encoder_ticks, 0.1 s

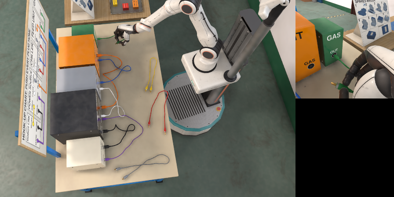R joints 44 28 120 -20 -16 65, 567 -386 106, 46 18 -87, 35 -94 -1, 0, tips 24 51 155, 26 79 157, 10 64 89, -14 61 79, -31 60 72. Torso joints 584. Base. Camera 763 695 1683, -15 -35 -93, -94 33 3
2549,2361,3414,1820,1861,2793,0,24,51,155,26,79,157,10,64,89,-14,61,79,-31,60,72,584,0,0,2048

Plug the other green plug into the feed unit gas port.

2516,2370,3410,2092,1869,2579,0,27,70,145,30,60,145,10,63,90,-14,62,79,-30,59,72,584,0,0,2048
